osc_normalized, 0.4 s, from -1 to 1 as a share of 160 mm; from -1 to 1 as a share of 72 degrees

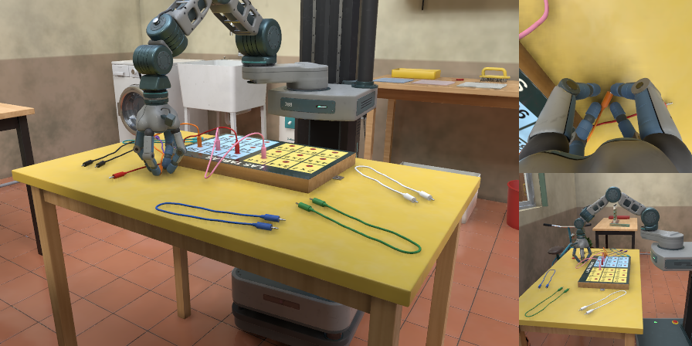R 624 -170 20, 0 0 -100, 21 -98 0, 31, tips 0 -25 158, 25 0 158, 0 25 157, -25 0 157. Base. Camera 1471 548 349, -85 -44 -31, -46 89 -1

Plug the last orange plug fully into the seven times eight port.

[0.002, -0.001, -0.001, 0.000, 0.000, 0.000, 0.80, 0.000, 0.032, 0.000, -0.026, 0.000, 0.000, 0.000, -0.027, 0.000, 0.027, 0.000, 0.000, 0.000, 0.000, 0.000]
